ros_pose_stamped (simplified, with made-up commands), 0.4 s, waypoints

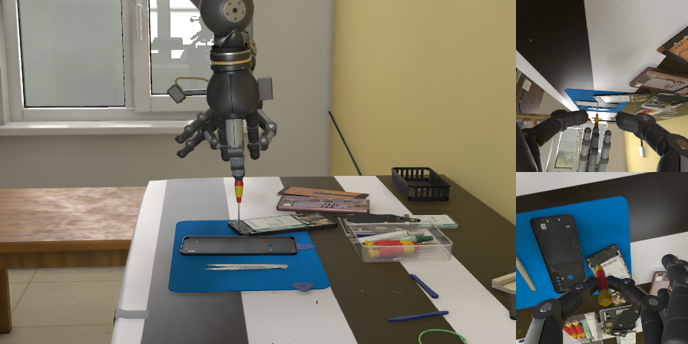R 343 57 806, 7 8 -99, 6 99 9, 6, tips 0 -12 144, 23 78 145, 0 11 146, -23 78 145. L 348 270 788, 0 -71 -71, 100 0 0, 29, tips 0 24 129, 23 -102 129, 0 -23 131, -23 -103 129. Base. Camera 322 -1054 1051, 4 97 -22, 100 -4 0
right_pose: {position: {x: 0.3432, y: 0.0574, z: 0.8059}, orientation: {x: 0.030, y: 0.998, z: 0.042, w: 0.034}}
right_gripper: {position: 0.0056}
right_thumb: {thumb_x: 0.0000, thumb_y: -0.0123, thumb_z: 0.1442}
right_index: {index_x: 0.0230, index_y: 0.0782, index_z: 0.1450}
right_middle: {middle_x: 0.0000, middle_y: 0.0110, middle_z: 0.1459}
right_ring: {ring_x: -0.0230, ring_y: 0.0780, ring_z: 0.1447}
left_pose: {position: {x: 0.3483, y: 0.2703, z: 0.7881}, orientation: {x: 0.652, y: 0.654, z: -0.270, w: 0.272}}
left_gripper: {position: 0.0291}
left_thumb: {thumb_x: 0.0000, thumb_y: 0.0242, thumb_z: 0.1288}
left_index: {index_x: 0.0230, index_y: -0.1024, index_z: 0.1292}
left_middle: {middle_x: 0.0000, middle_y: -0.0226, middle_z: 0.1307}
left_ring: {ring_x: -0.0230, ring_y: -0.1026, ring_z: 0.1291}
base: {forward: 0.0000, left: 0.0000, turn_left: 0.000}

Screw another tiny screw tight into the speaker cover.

right_pose: {position: {x: 0.3433, y: 0.0590, z: 0.8072}, orientation: {x: -0.420, y: 0.906, z: 0.048, w: 0.003}}
right_gripper: {position: 0.0000}
right_thumb: {thumb_x: 0.0000, thumb_y: 0.0058, thumb_z: 0.1358}
right_index: {index_x: 0.0230, index_y: 0.0788, index_z: 0.1445}
right_middle: {middle_x: 0.0000, middle_y: -0.0184, middle_z: 0.1296}
right_ring: {ring_x: -0.0230, ring_y: 0.0783, ring_z: 0.1446}
left_pose: {position: {x: 0.3482, y: 0.2701, z: 0.7881}, orientation: {x: 0.653, y: 0.656, z: -0.268, w: 0.267}}
left_gripper: {position: 0.0298}
left_thumb: {thumb_x: 0.0000, thumb_y: 0.0241, thumb_z: 0.1288}
left_index: {index_x: 0.0230, index_y: -0.1016, index_z: 0.1300}
left_middle: {middle_x: 0.0000, middle_y: -0.0227, middle_z: 0.1307}
left_ring: {ring_x: -0.0230, ring_y: -0.1026, ring_z: 0.1292}
base: {forward: 0.0000, left: 0.0000, turn_left: -0.001}
